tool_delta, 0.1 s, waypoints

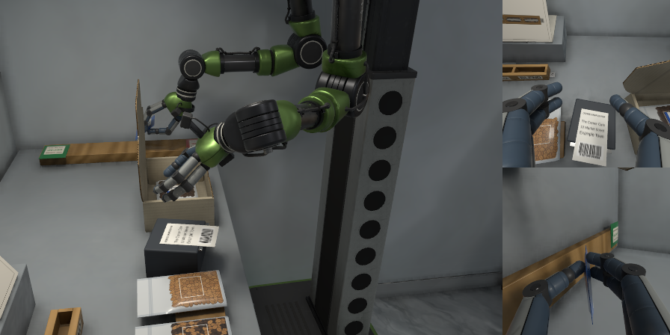R -293 552 1354, -78 62 -10, -61 -79 -7, 2, tips 0 -9 143, 12 8 146, -12 11 146. L -149 444 823, -76 64 -3, -4 0 100, 65, tips 0 41 145, 12 -41 147, -12 -41 147. Base. Camera 1463, 1 45 89, 100 -3 0

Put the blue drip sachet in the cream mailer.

R509495481500500500498t500504499i500495498m500495498 L500500500500500500501t500501501i500500500m500500500
